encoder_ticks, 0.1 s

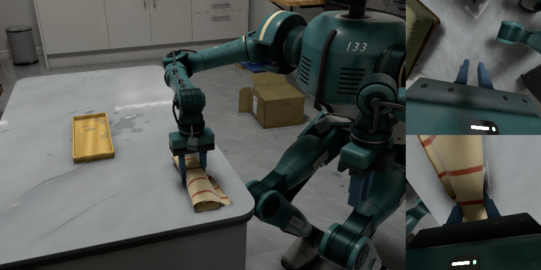R joints 67 50 -77 113 75 -91 -4, 412 -198 20, 0 0 -100, 91 -41 0, 43. L joints 76 60 -66 126 92 -104 -23, 358 234 139, -1 0 -100, -100 -3 1, 21. Torso joints 72. Base. Camera 990 516 589, -59 -68 -44, -75 66 -2
2815,2612,1167,3330,2897,1014,2000,43,2913,2732,1301,3482,3095,864,1782,21,72,0,0,2048

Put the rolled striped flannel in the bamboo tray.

2815,2611,1167,3330,2897,1014,2000,35,2914,2732,1301,3481,3095,864,1782,21,72,0,0,2048
